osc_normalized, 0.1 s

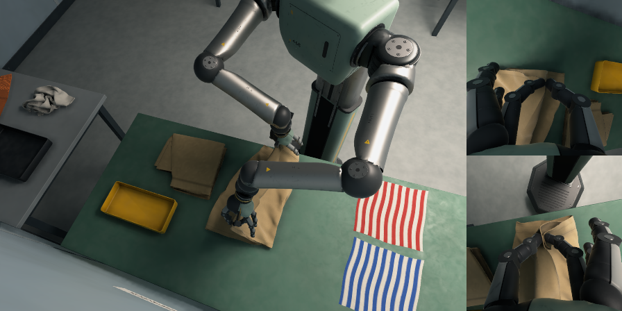R 254 22 135, -20 -13 -97, -42 91 -3, 0, tips 0 -11 146, 23 78 145, 0 6 148, -23 77 145. L 643 171 202, 43 4 -90, 54 -81 22, 0, tips 0 10 145, 23 -78 145, 0 -6 146, -23 -78 145. Base. Camera 755 471 1280, -23 -42 -88, -76 64 -10

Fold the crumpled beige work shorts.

[0.019, -0.044, -0.028, -0.018, -0.003, -0.075, 1.00, 0.000, 0.000, 0.000, 0.000, 0.000, 0.000, 0.000, 0.000, 0.000, 0.000, 0.000, 0.000, 0.035, -0.065, -0.042, 0.010, 0.013, -0.021, 1.00, 0.000, 0.000, 0.000, 0.000, 0.000, 0.000, 0.000, 0.000, 0.000, 0.000, 0.000, 0.000, 0.000, 0.000, 0.000]
